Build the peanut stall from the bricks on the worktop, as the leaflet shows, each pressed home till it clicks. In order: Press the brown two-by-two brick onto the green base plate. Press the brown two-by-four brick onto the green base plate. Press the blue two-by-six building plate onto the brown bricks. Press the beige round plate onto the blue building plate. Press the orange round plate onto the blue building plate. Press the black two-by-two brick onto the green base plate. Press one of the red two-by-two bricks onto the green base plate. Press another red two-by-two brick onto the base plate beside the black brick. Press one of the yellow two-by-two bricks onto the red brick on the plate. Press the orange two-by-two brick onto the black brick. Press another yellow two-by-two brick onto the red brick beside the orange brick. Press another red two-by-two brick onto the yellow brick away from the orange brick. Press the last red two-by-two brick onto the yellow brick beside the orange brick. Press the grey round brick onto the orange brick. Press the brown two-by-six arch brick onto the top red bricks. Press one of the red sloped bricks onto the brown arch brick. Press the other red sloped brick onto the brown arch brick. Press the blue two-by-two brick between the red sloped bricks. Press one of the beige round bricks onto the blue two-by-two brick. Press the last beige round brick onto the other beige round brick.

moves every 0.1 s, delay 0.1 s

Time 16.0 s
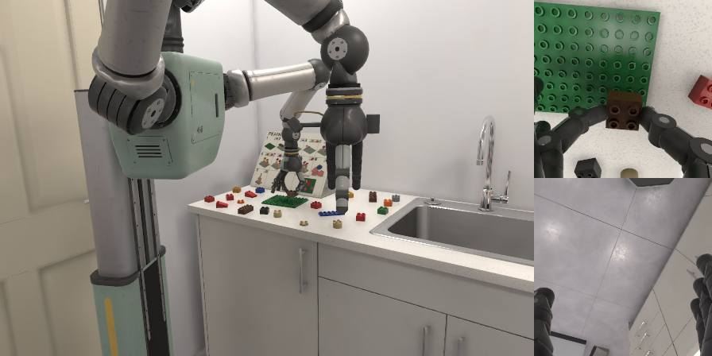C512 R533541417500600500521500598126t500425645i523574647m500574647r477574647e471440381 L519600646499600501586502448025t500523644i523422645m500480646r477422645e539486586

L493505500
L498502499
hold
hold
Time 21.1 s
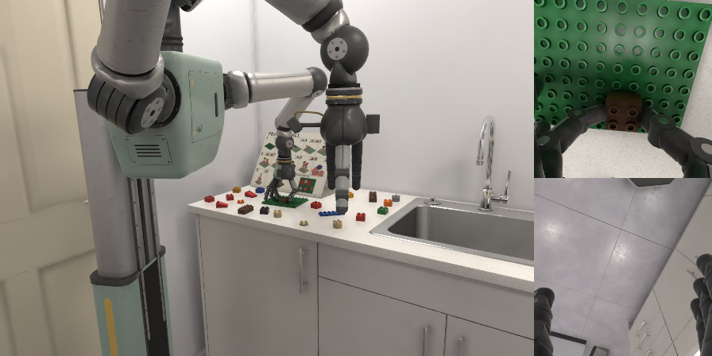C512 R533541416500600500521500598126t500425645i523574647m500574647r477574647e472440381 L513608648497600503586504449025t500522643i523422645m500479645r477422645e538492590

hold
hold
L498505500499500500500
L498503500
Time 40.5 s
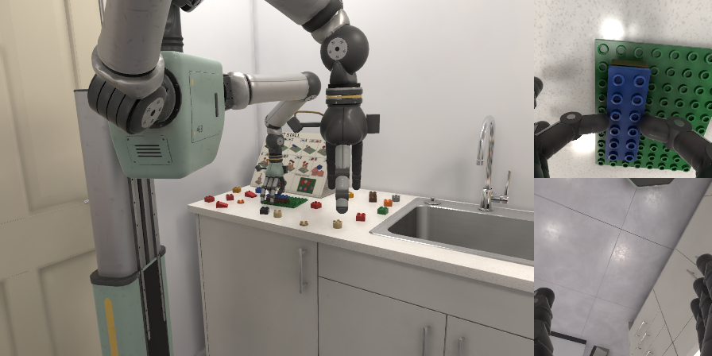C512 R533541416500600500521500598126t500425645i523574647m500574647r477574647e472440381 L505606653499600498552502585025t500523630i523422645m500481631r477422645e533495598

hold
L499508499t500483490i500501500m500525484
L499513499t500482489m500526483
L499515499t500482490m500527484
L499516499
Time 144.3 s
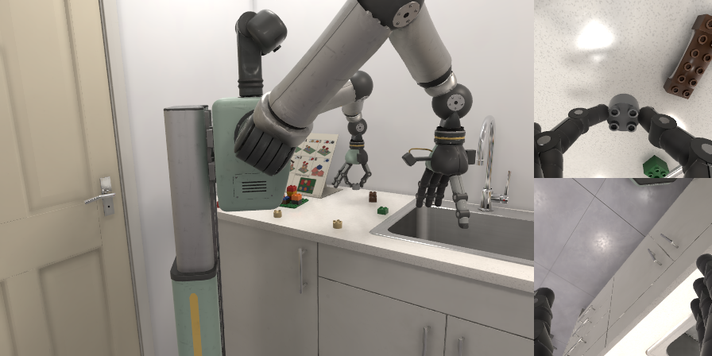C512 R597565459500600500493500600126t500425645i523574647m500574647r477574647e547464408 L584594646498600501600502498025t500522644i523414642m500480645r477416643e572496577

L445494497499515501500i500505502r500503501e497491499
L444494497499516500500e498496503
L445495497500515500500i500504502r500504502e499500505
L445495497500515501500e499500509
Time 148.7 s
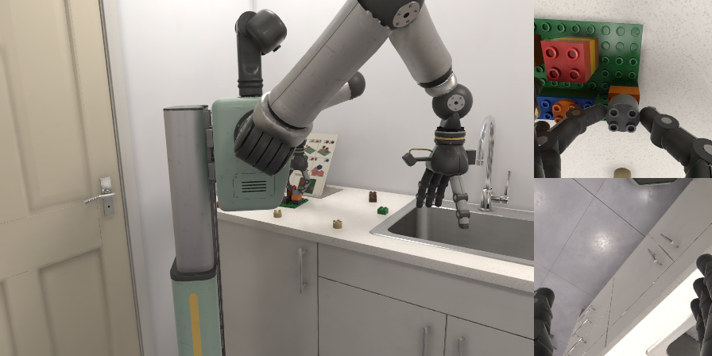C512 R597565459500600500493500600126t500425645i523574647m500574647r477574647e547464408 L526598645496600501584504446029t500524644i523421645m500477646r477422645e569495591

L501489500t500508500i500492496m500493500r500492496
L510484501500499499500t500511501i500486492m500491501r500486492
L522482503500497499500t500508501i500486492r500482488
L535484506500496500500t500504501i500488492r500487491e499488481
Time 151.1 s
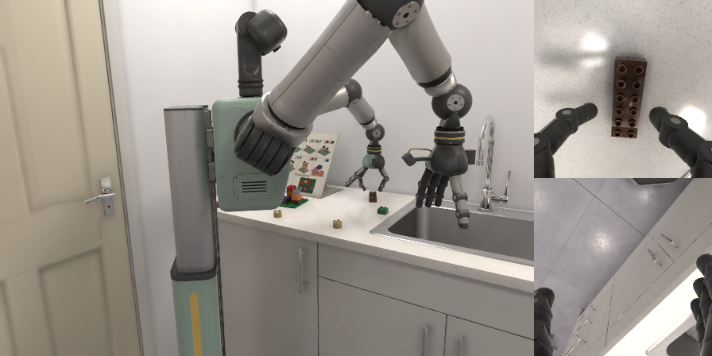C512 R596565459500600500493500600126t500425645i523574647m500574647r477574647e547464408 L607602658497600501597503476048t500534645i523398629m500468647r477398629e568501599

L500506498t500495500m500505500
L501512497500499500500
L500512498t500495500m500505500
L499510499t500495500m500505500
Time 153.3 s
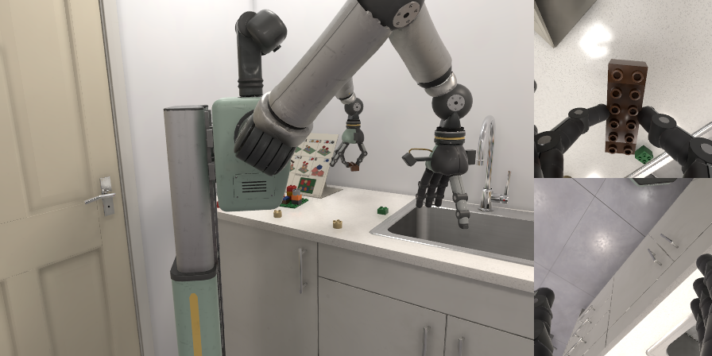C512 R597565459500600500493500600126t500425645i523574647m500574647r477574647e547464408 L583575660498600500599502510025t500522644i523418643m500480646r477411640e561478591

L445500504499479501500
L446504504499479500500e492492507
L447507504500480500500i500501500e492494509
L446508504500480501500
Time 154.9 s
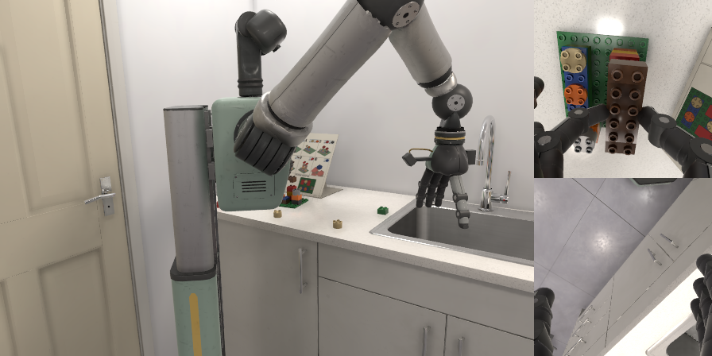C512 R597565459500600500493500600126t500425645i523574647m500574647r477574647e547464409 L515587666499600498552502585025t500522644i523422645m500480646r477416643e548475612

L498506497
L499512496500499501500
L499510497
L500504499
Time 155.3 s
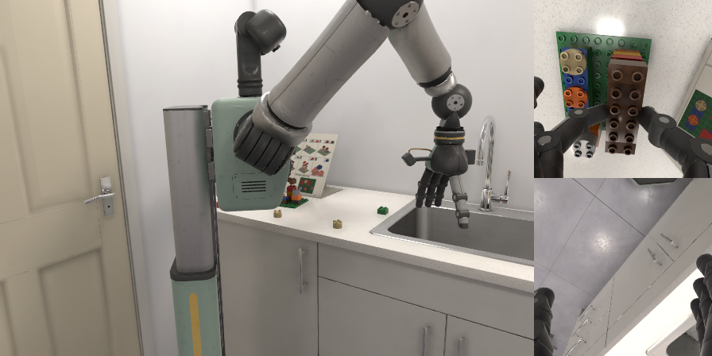C512 R596565459500600500493500600126t500425645i523574647m500574647r477574647e547464408 L515590665499600498552503586025t500522644i523422645m500480646r477416643e549477613

L499502499
L499503499
L499503499
L499503499
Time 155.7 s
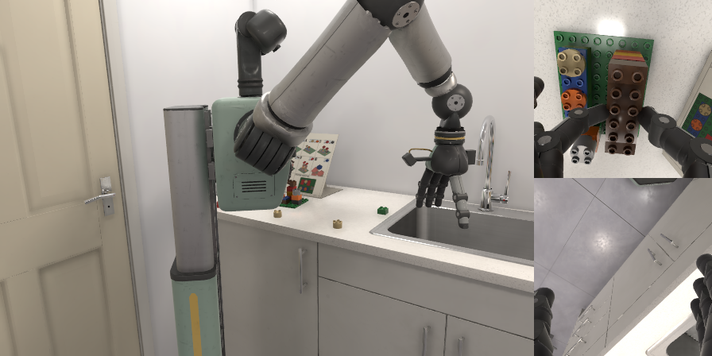C512 R597565459500600500493500600126t500425645i523574647m500574647r477574647e547464408 L515592665498600498551503586025t500522644i523422645m500480646r477416643e549478613

hold
L499502499
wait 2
L499501499t500486496m500522492r500497499
L499500499t500499500m500501500r500499500
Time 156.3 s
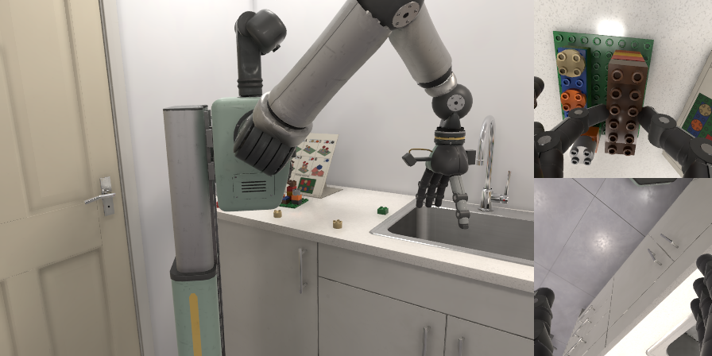C512 R597565459500600500493500600126t500425645i523574647m500574647r477574647e547464409 L515592665498600498551503586025t500522644i523422645m500480646r477416643e549478613

L499500499t500501500m500499500
L499498499r500502501
L499490498t500501500
L499482498i500498499m500499500r500501501
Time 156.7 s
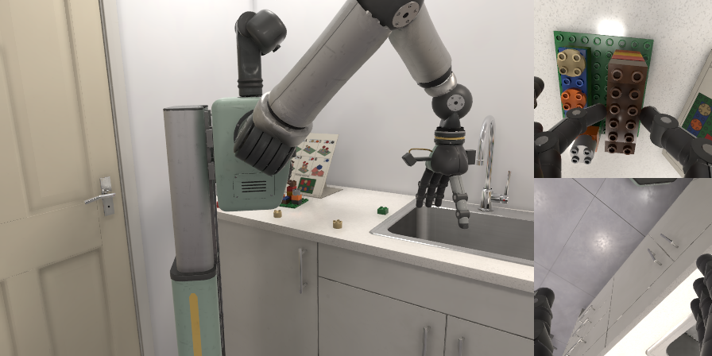C512 R597565459500600500493500600126t500425645i523574647m500574647r477574647e547464409 L515591665498600498551503586030t500525644i523422645m500477646r477416643e549478613

L499485499t500503500i500495498m500497500r500498499
Li500488494m500496500r500489492
Li500486492r500491494
Li500487492r500487491
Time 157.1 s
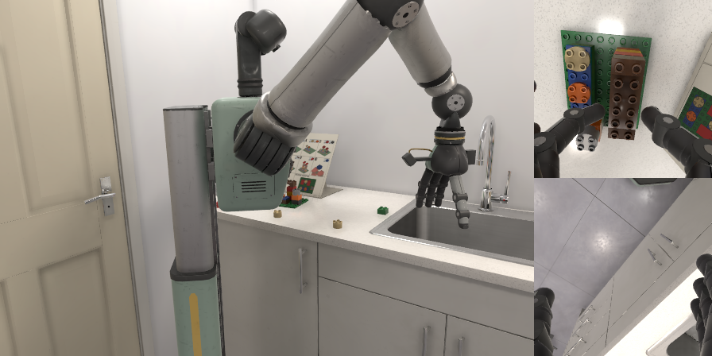C512 R597565459500600500493500600126t500425645i523574647m500574647r477574647e547464408 L515587665498600498551503586034t500527644i523415641m500475646r477412640e549475611

Lt500499500i500485489m500501500r500488490
L498499498501500499500t500496500m500504500
L498498497503500498500
Lt500496500m500504500
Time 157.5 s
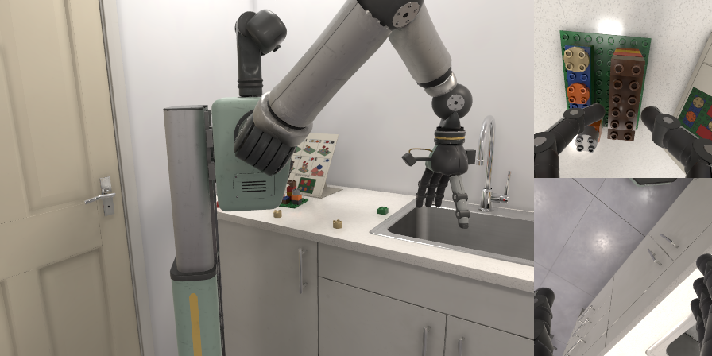C512 R597565459500600500493500600126t500425645i523574647m500574647r477574647e547464408 L515587665499600499551502586031t500525644i523399630m500476646r477399630e549475611

Lt500496500m500504500
Lt500496501m500504501
Lt500496501m500504501
Lt500496500m500504500
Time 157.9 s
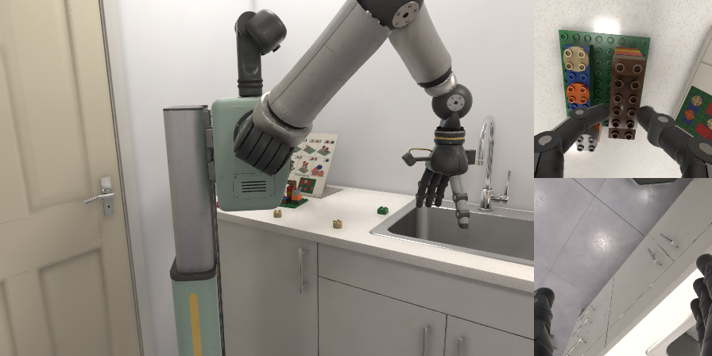C512 R597565459500600500493500600126t500425645i523574647m500574647r477574647e547464408 L515587665500600500551500586023t500521645i523397629m500481647r477398629e549475610

L499500499t500495500m500506500
Lt500495500m500506500
Lt500495500m500505500
L499500499t500495500m500506500
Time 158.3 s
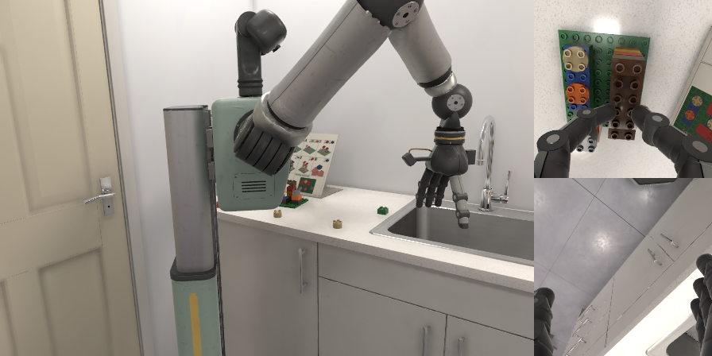C512 R597565459500600500493500600126t500425645i523574647m500574647r477574647e547464408 L515587665500600500551500586012t500516645i523397629m500487647r477398629e549475610

L499501499t500495500m500506500
L498502499t500495500m500506500
L498503500t500495500m500505500
L499505500t500495500
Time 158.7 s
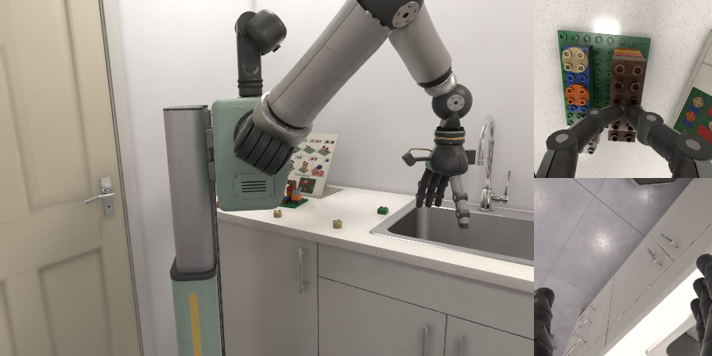C512 R597565459500600500493500600126t500425645i523574647m500574647r477574647e547464408 L515588665500600500551500586000t500511645i523397629m500493647r477398629e549475611

L499509499t500496498m500507497r500500501
L499510498t500495497i500503502m500509495r500502502
L499511498i500504504m500508496r500503503
Li500505504r500505504
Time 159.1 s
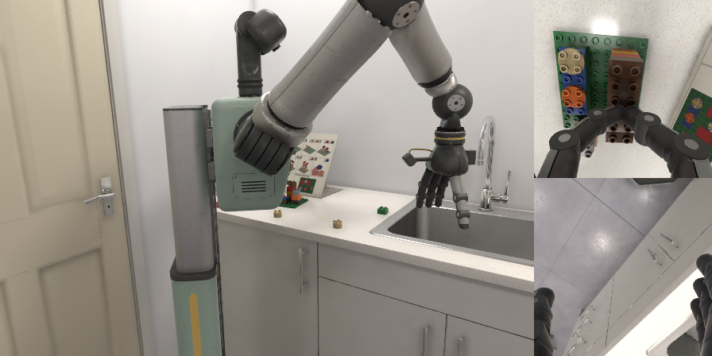C512 R597565459500600500493500600126t500425645i523574647m500574647r477574647e547464408 L515589665500600502552499586000t500509644i523399630m500495646r477398630e550476611

L498508497r500504504
L498500497i500503502
L498492497r500502502
L499491499r500501500
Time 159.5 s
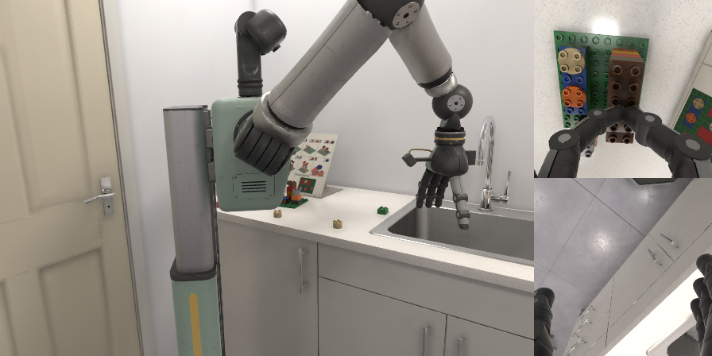C512 R597565459500600500493500600126t500425645i523574647m500574647r477574647e547464408 L515589665500600501551499586000t500509644i523404634m500496646r477402633e550476611

Lt500495498i500501501m500508496r500499499
Lt500494498m500510496r500499499
Lt500493498i500502502m500511495
L499497500r500496497
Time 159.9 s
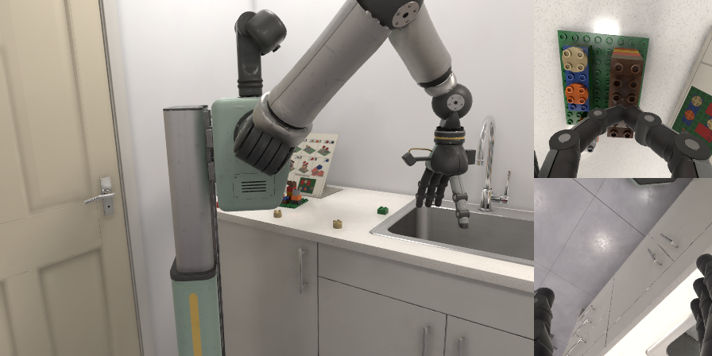C512 R597565459500600500493500600126t500425645i523574647m500574647r477574647e547464409 L514587665500600500551500586000t500509644i523404635m500496646r477405635e549475610

L499487500t500501499i500499499m500502497
L499475499t500515501i500495496m500485501
L499473498t500521501i500492494m500473501r500496496
L498477498t500522501m500475501r500496496e494487490
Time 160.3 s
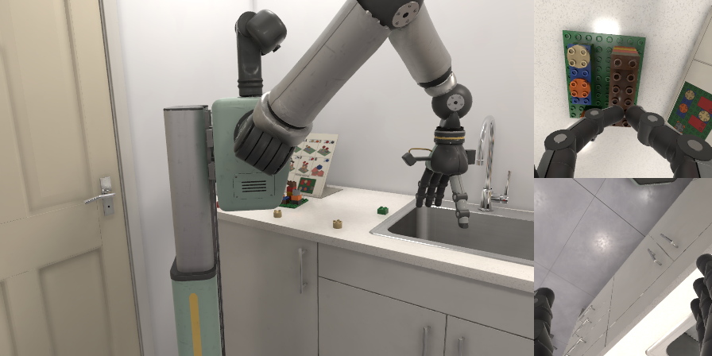C512 R597565460500600500493500600126t500425645i523574647m500574647r477574647e547464408 L515580665500600500551500586008t500515645i523402633m500489646r477401633e549472608

L499487499i500497497m500484500
L499496500r500498498
Li500497498
hold
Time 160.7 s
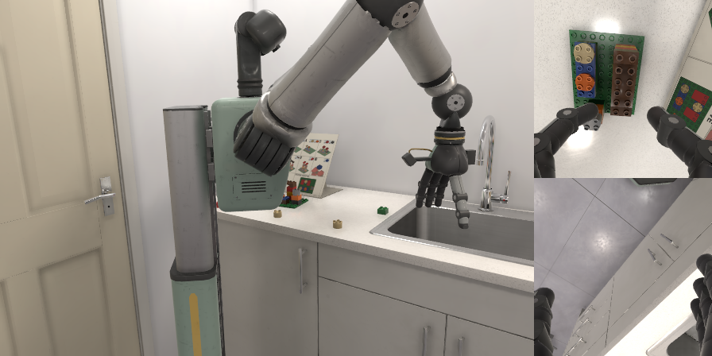C512 R597565459500600500493500600126t500425645i523574647m500574647r477574647e547464408 L515575665500600500551500586046t500533645i523400632m500469647r477402634e547469605

L499499499i500497498r500495495
B494500495
B482499487
B469499478
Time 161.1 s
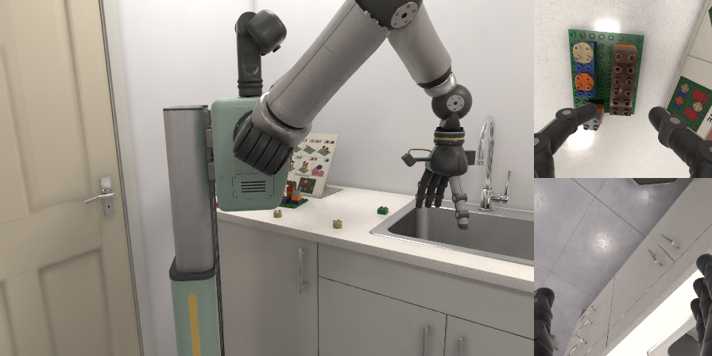C512 R595565458499600500494500600126t500425645i523574647m500574647r477574647e546464408 L515576664499600500552500585048t500534645i523397629m500468647r477403634e547469605

B458499470
B449499463
B442499457
B438499455
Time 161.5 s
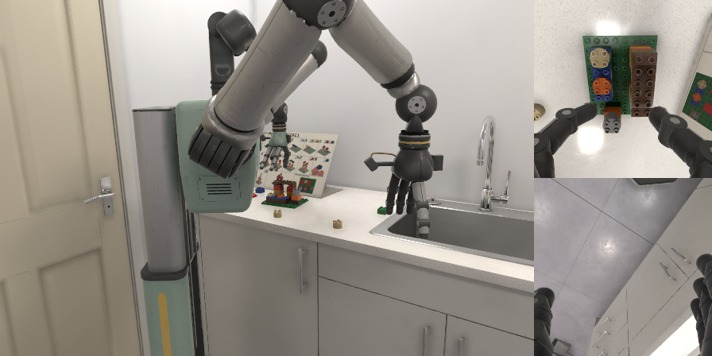C512 R569565445500600500504500600126t500425645i523574647m500574647r477574647e519464401 L510575658500600500560500580048t500534645i523398630m500468647r477402634e537468597

B436499453
B436499453
B442500456
B447500461
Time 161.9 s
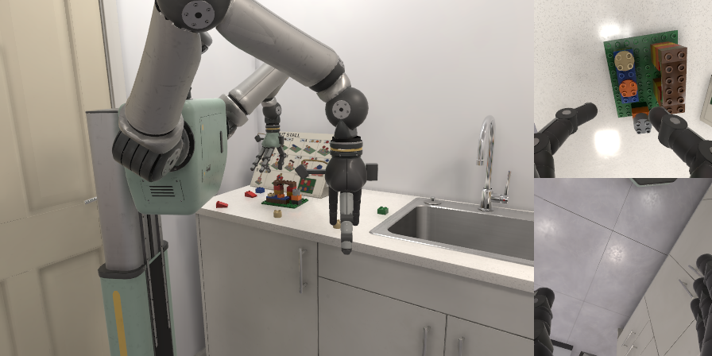C512 R532565431500600500518500598126t500425645i523574647m500574647r477574647e477464394 L503575650500600500571500571048t500534645i523398630m500468647r477402634e522469586

B455499467
B467499475
B477499483
B490499492
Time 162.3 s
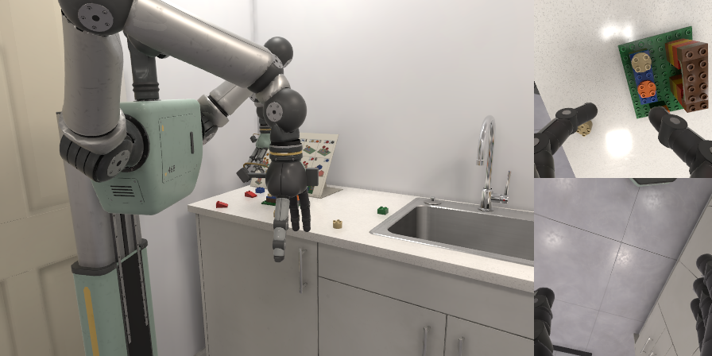C512 R507565425500600500527500596126t500425645i523574647m500574647r477574647e446464394 L498575646500600500577500564048t500534645i523398630m500468647r477402634e510469579

hold
hold
hold
hold
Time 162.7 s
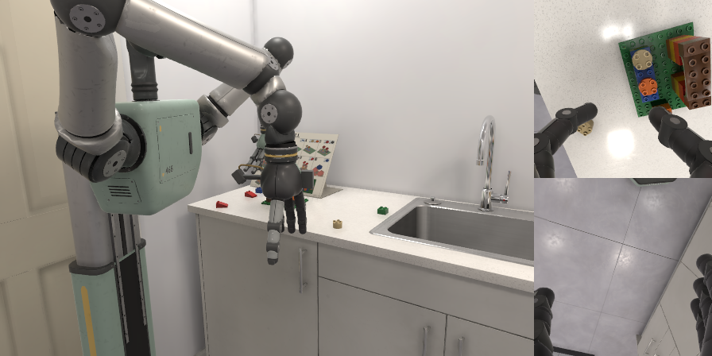C512 R507565424500600500528500596126t500425645i523574647m500574647r477574647e442464394 L499576645500600500577500563048t500534645i523398630m500468647r477402634e509469578

hold
hold
hold
hold
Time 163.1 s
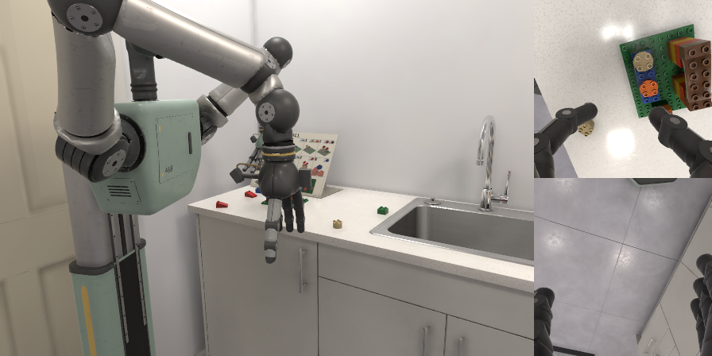C512 R506565424500600500528500596126t500425645i523574647m500574647r477574647e442464393 L498575645500600500577500563048t500534645i523398630m500468647r477402634e509469579

L487506500500494500500
L472513500500487500500
L460519501499481500500
L454522501499478500500
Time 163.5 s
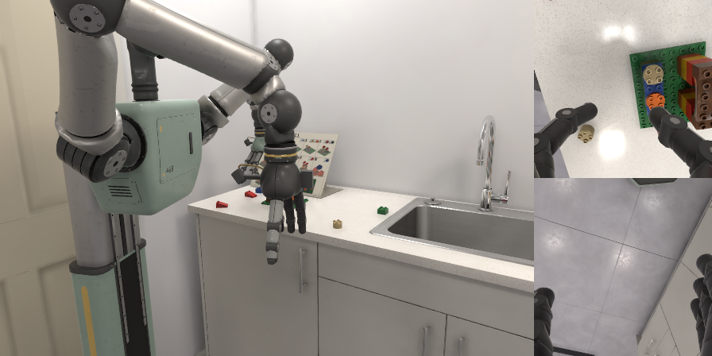C512 R506565424500600500528500596126t500425645i523574647m500574647r477574647e442464393 L491579645500600500569500573048t500534645i523398630m500468647r477402634e509469581

L452524501499477501500
L453523501499478501500
L453523501499477500500
L452524500500476500500e484511540
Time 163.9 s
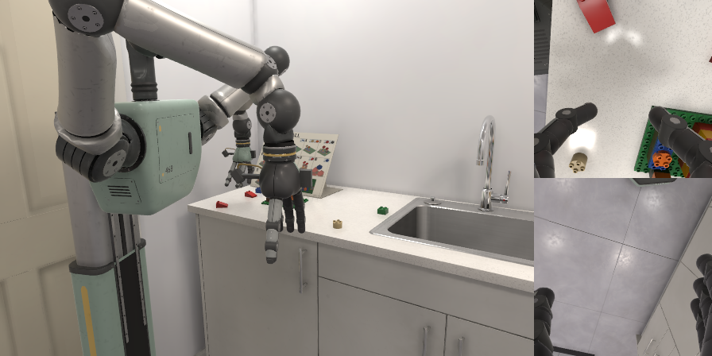C512 R506565424500600500528500596126t500425645i523574647m500574647r477574647e442464393 L470590646499600498540502592048t500534645i523398630m500468647r477402634e507473595

L453523501500477501500
L453522500499478501500
L462518500499482500500
L474512500500488500500
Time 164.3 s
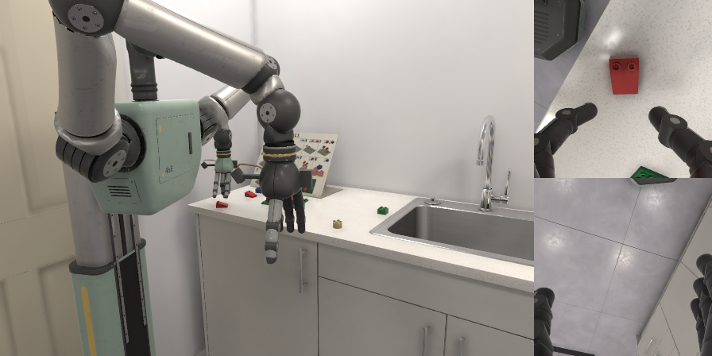C512 R506565424500600500528500596126t500425645i523574647m500574647r477574647e442464393 L451600647500600497507503600048t500534645i523398630m500468647r477402634e499479613

L487506500500494500500
hold
hold
hold
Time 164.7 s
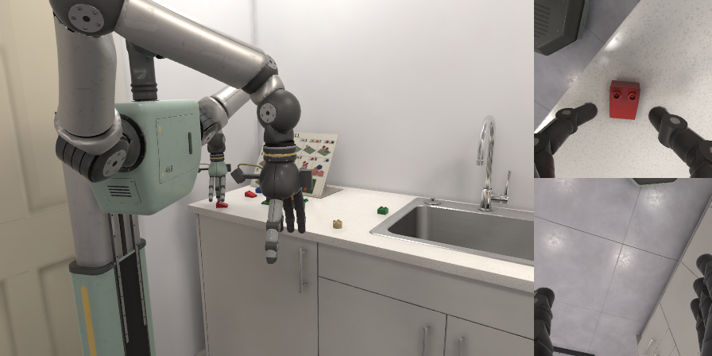C512 R506565424500600500528500596126t500425645i523574647m500574647r477574647e442464393 L446602647500600497499503600048t500534645i523398630m500468647r477402634e495483620

L498506500t500498500m500502500
L497512500t500494500m500505500
R498499500 L497513500
L498510499t500494500m500505500
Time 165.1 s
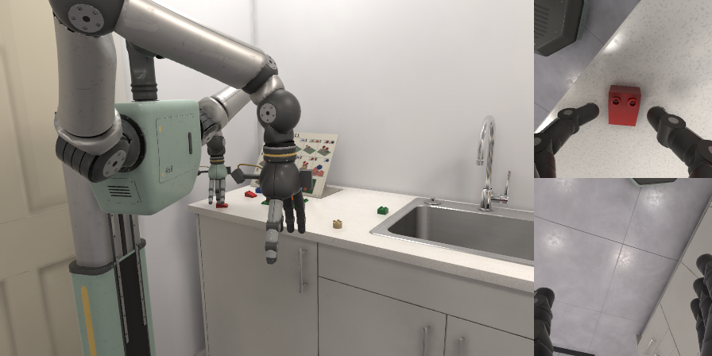C512 R506565424500600500528500596126t500425645i523574647m500574647r477574647e442464393 L446606647500600497500503600042t500531645i523398630m500471647r477402634e495484621

L499506499t500494500m500505500
L499502499t500494500m500505500
Lt500494500m500505500
Lt500494500m500505500
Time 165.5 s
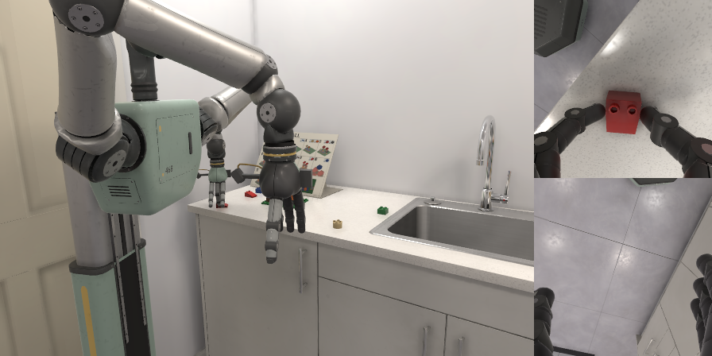C512 R506565424500600500528500596126t500425645i523574647m500574647r477574647e442464393 L446608647500600497500503600030t500524645i523398630m500476647r477402634e494486623

Lt500495498m500508498
Lt500485494i500502501m500524491r500498498
Lt500475489i500505504m500537481r500501501
Lt500473487i500507506m500540477r500504503
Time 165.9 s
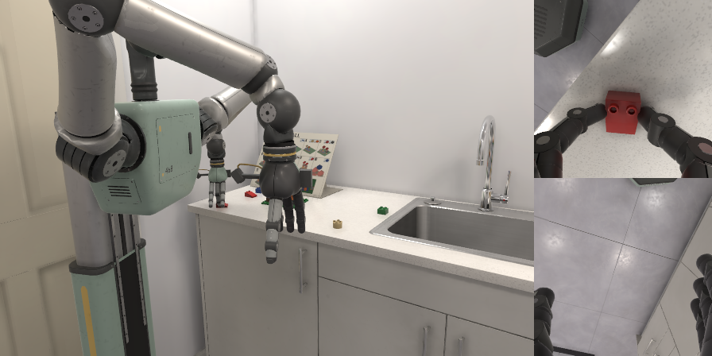C512 R506565425500600500528500596126t500425645i523574647m500574647r477574647e442464393 L446608647500600497500503600026t500522645i523401632m500478647r477403634e494486623

Lt500472487i500506504m500541477r500505503
L498499499i500504503r500505503
Li500503502r500507504
Li500505503r500507504
Li500503502r500507504
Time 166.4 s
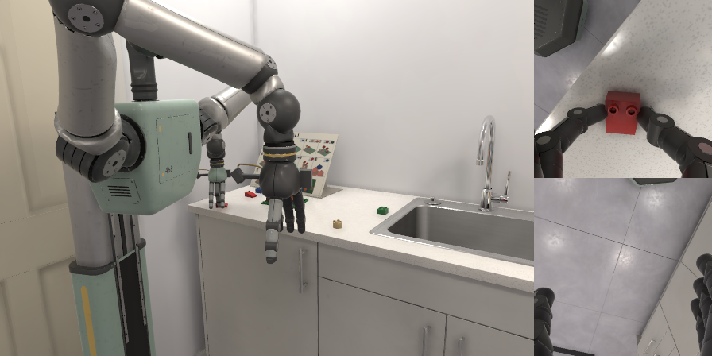C512 R506565425500600500528500596126t500425645i523574647m500574647r477574647e442464393 L445608647500600497500503600025t500521644i523409639m500479646r477411640e494486623

Li500503502r500507504
L505494500500504500500i500503502r500507503
L514484501501512500500i500502501
L526478503501521500500
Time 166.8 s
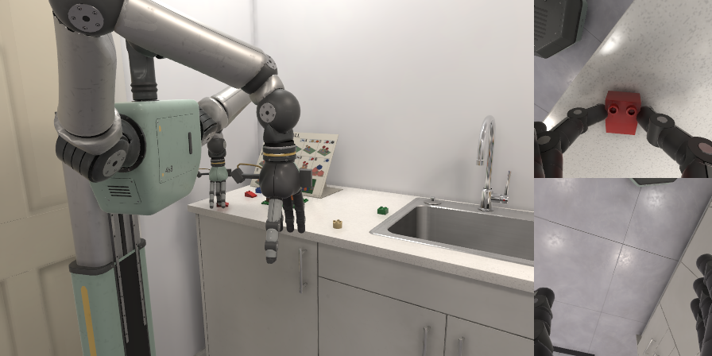C512 R506565425500600500528500596126t500425645i523574647m500574647r477574647e442464393 L447607647500600497504503600025t500521644i523414642m500479646r477420644e495485622

L536477505500529500500
L542478507500535500500i500502501r500501501
L544480508500536500500
L542482508500535500500
